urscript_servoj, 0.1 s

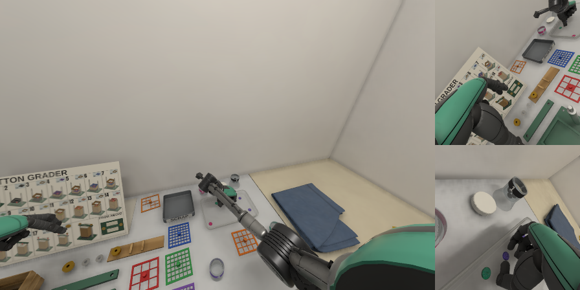R joints 36 9 -24 60 -17 -95 85, 545 -281 1, -13 -4 -99, 29 -96 0, 11, tips 18 28 107, 18 66 108, 7 43 74, -10 40 66, -22 39 59. L joints 114 92 -113 131 81 -53 12, 403 269 251, 1 0 -100, -87 49 -1, 96, tips 15 12 123, 24 -105 124, 6 -106 125, -10 -40 66, -22 -39 60. Torso joints 333. Base. Camera 105 -35 617, 80 -35 -48, -39 -92 2
servoj([0.6351, 0.1575, -0.4171, 1.0459, -0.3022, -1.6511, 1.4820]) # right
rq_move(225) # right
set_thumb([0.018, 0.028, 0.107]) # right
set_index([0.018, 0.066, 0.108]) # right
set_middle([0.007, 0.043, 0.074]) # right
set_ring([-0.010, 0.040, 0.066]) # right
set_little([-0.022, 0.039, 0.059]) # right
servoj([1.9921, 1.6089, -1.9767, 2.2785, 1.4081, -0.9169, 0.2086]) # left
rq_move(0) # left
set_thumb([0.015, 0.012, 0.123]) # left
set_index([0.024, -0.105, 0.124]) # left
set_middle([0.006, -0.106, 0.125]) # left
set_ring([-0.010, -0.040, 0.066]) # left
set_little([-0.022, -0.039, 0.060]) # left
set_torso([0.333])
set_base([0.000, 0.000, 0.0000])

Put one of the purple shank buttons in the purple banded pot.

servoj([0.6374, 0.1528, -0.4178, 1.0251, -0.3038, -1.6352, 1.4886]) # right
rq_move(226) # right
set_thumb([0.018, 0.030, 0.107]) # right
set_index([0.018, 0.064, 0.108]) # right
set_little([-0.021, 0.039, 0.059]) # right
servoj([1.9918, 1.6059, -1.9772, 2.2763, 1.4083, -0.9162, 0.2094]) # left
set_index([0.023, -0.106, 0.124]) # left
set_little([-0.021, -0.039, 0.060]) # left
set_base([0.000, 0.000, -0.0001])
